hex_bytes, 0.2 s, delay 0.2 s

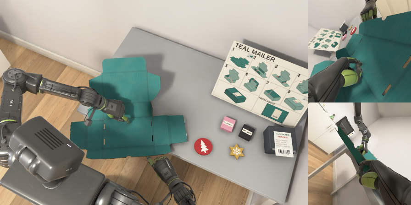R 30 1347 423, -17 77 61, -57 -59 57, 0, tips 33 78 94, 28 113 120, 6 40 64, -10 38 59, -22 38 55. L -152 1316 638, 5 98 18, -98 2 18, 0, tips 32 -78 95, 31 -99 125, 5 -40 64, -10 -37 59, -22 -37 55. Base. Camera 2136, 1 88 48, 100 -1 0

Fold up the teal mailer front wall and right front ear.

84C75D822800800800FFF8008008008027E5802800800800800800800800800800800800800800800800FFF8008008007F87E0800800800800800800800800800800800800800
